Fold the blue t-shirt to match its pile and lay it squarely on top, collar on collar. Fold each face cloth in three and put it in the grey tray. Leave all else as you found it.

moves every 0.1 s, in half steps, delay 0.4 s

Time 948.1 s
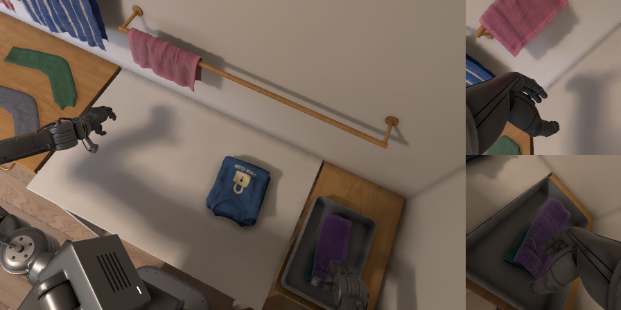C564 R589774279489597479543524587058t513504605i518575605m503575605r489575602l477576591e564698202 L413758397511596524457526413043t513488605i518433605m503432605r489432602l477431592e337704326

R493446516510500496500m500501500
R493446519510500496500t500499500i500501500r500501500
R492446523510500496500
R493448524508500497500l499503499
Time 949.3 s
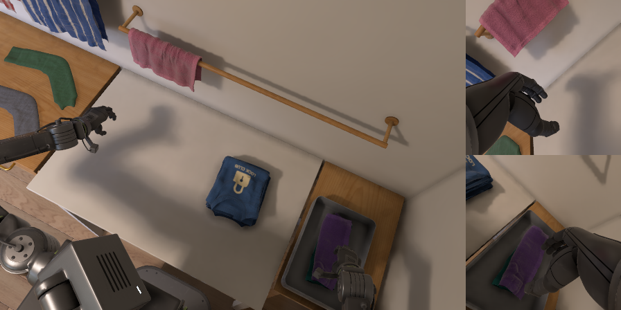C564 R587751287496600492544509589061t512503605i518576605m503576605r489576602l477577591e561695197 L413758397511596524457526413043t513488605i518433605m503432605r489432602l477431592e337704326

R490494504 B506544499
B508554499
B509557499
B509556500
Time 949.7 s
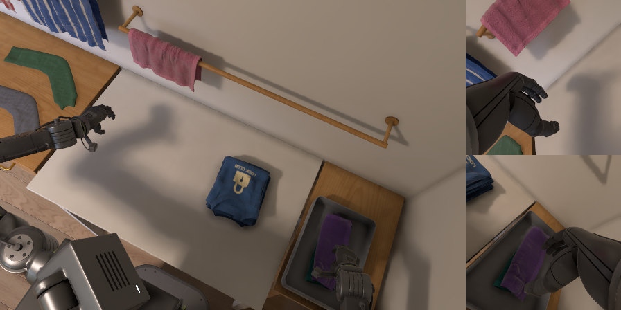C564 R585752288495600492544509589061t512503605i518576605m503576605r489576602l477577591e559695199 L411758399511596524457526414043t513488605i518433605m503432605r489432602l477431592e335704327

B507550500
B505539500
B504525499
hold
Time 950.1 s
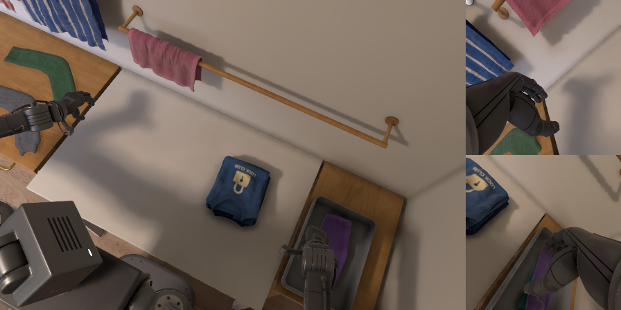C564 R565751302496600492545509589061t512503605i518576605m503576605r489576602l477577591e542695210 L390759413511597524457526413043t513488605i518433605m503432605r489432602l477431592e318704339

hold
hold
hold
hold
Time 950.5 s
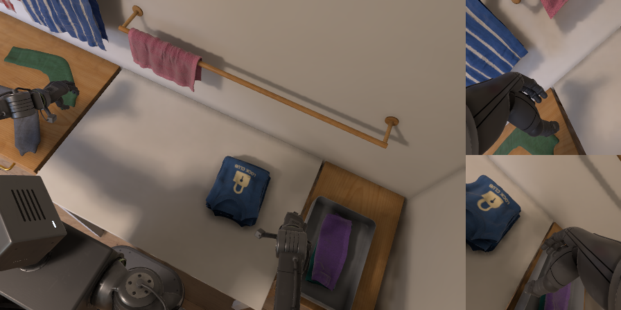C564 R552750310496600492545509589061t512503605i518576605m503576605r489576602l477577591e527695220 L378759422512596524457526414043t513488605i518433605m503432605r489432602l477431592e303704349

hold
hold
hold
hold
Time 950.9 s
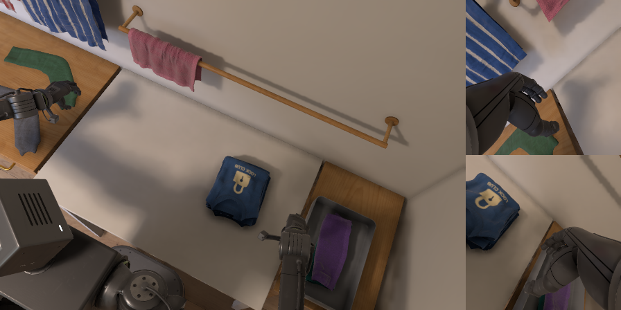C564 R554751309496600492545509589061t512503605i518576605m503576605r489576602l477577591e527695220 L380758421511596524457526414043t513488605i518433605m503432605r489432602l477431592e303704350

hold
hold
R496498502501500499500 L499498499
R482490513510494498500 L504492496506506494500t500501500i500499500l500499500
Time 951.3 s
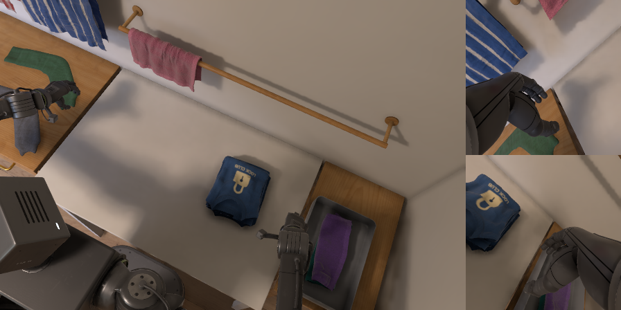C564 R553751310496600492545509589061t512503605i518576605m503576605r489576602l477577591e527695220 L379758421511596524457526414043t513488605i518433605m503432605r489432602l477431592e303704350

R467484526521488498500 L511484494510512490500m500499500r500499500
R455478535530484495500 L515480493514516486500i500499500
R451478539532484495500 L515478493515518484500t500501500i500499500
R450478541532484495500 L515480493517518486500
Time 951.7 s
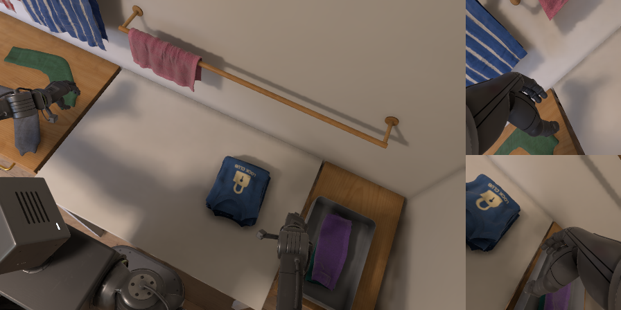C564 R553751310496600493545508589061t512503605i518576605m503576605r489576602l477577591e527695220 L379758421511596524457526414043t513488605i518433605m503432605r489432602l477431592e303704350

R451480542532484495500 L515480495517518486500t500501500i500499500r500499500l500499500
R453480541532482495500 L517480497515518484500t500501500
R454480542532482495500 L517480497515518484500t500501500i500499500m500499500
R453482541532482495500 L517480497515518484500
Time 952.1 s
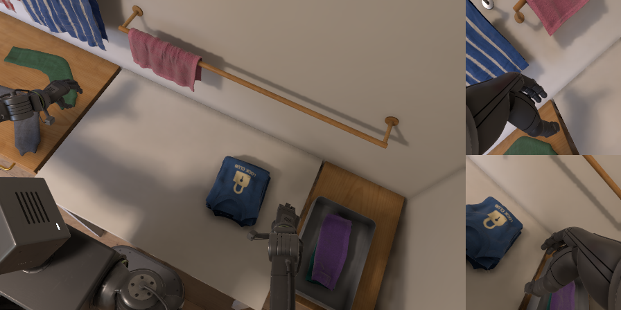C564 R546748317499600509537492593061t512503605i518576605m503576605r489576602l477577591e526694219 L382755420521593530452537421045t513489605i518432605m503432605r489431602l476430592e302704347

R453482541532484495500 L517480497514516486500t500501500i500499500r501499500l501499500
R456482541532484495500 L517480497515516484500
R456484541531484497500 L517482497515518484500t500501500i500499500m500499500r500499500
R457486539531484497500 L516484498514518486500
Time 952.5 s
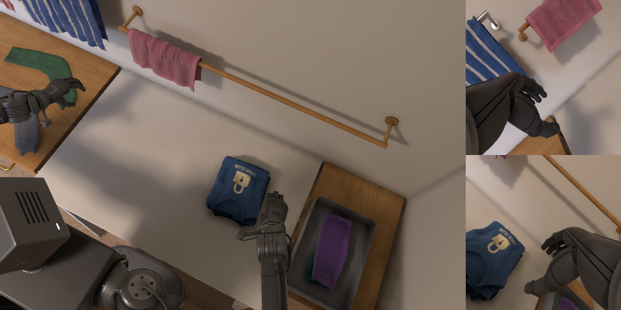C564 R539744324500597525528476593061t512503605i518576605m503576605r489576602l477577591e526694218 L385752420532588535448547429046t513490605i518431605m503431605r489431602l476429592e301704346

R458488538530484495500 L516484498514516488500t500501500
R458488538530484495500 L514486500514516488500i500499500r500499500
R460488539530484495500 L516484498514516486500
R468490530523486497500 L514488497511514488500
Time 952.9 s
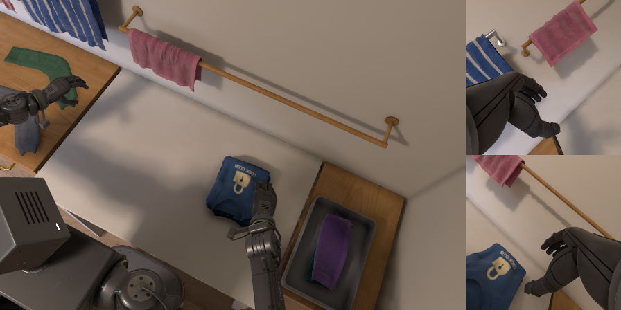C564 R530741333499589545517456588061t512503605i518576605m503576605r489576602l477577591e527696219 L389748420545580539446559440048t513491605i518430605m503430605r490430602l477428592e301704346

R481494517
R493498504506496500500 L504496496503504497500
L500498497
hold
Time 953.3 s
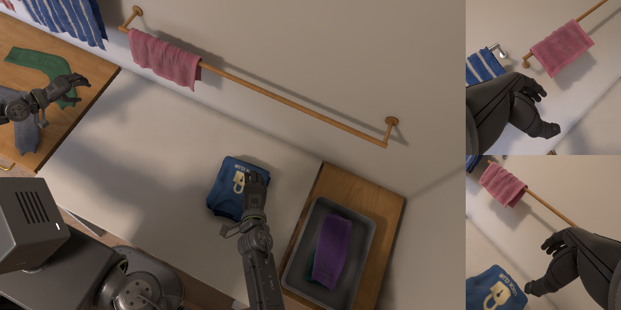C564 R523739340497580560507440580061t512503605i518576605m503576605r489576602l477577591e529702222 L392745421554573541446568451050t512492605i518429605m503430605r489429602l477428592e302704347

hold
hold
hold
hold
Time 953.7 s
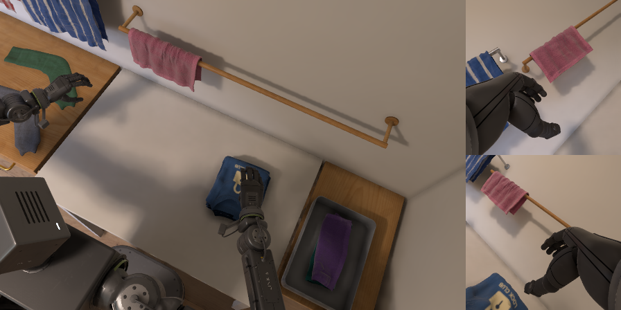C564 R522738342495578563505437578061t512503605i518576605m503576605r489576602l477577591e530704224 L393745420557572541446570453050t512492605i518429605m503430605r489429602l477428592e302704347

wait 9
R499498499
hold
hold
L497498500t500501500m501499500l500499500e501500501
R493498504504498498500 L492498509503496500500e500500500
R486496512510496498500 L500496503504502496500m500499500e504502504
R481496517514492497500 L510494496507510493500e504504507
R479496522516492498500 L515492493508514491500i500499500m500499500r500499500e504508507
R478496523517492497500e510512524 L513490495508516491500e503512506
